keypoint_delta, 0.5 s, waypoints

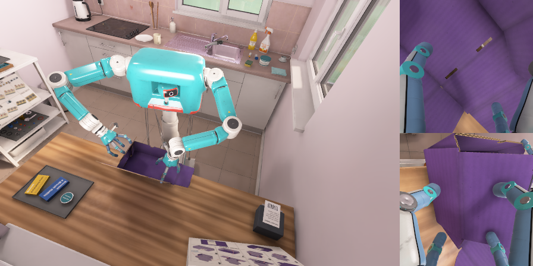R -340 868 677, 68 72 -17, 31 -49 -82, 86, tips 0 -50 123, 51 0 123, 0 49 123, -50 0 123. L -91 925 609, -24 97 8, 23 -2 97, 126, tips 0 99 106, 61 0 127, 0 -100 104, -63 0 126. Base. Camera 1840, 7 72 69, 100 -10 0

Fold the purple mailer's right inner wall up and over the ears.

R504500499498502503501498496t500500500i501500500m500503500 L499498500501500501501501501t500499501i500500500m500505505r500500500 B500500500
